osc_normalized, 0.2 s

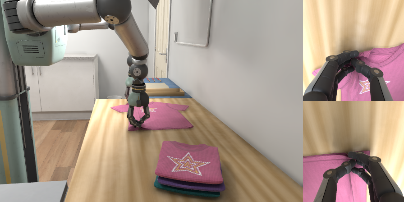R 476 -169 25, 0 0 -100, -100 0 0, 0, tips 0 -3 142, 23 -4 140, 0 13 147, -23 -1 143. L 473 210 25, -1 0 -100, 100 0 -1, 0, tips 0 3 142, 23 3 141, 0 -14 147, -23 -2 143. Base. Camera 402 -1136 398, 13 96 -27, 99 -13 3

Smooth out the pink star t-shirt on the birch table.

[0.025, -0.007, 0.074, 0.000, 0.000, 0.000, 0.99, 0.000, 0.000, 0.000, 0.000, -0.008, -0.001, 0.000, 0.000, 0.000, 0.000, -0.006, -0.002, 0.023, 0.002, 0.073, 0.005, -0.010, -0.002, 1.00, 0.000, 0.000, 0.000, 0.000, 0.000, 0.000, 0.000, 0.007, -0.006, 0.000, 0.000, 0.000, 0.000, 0.000, 0.000]
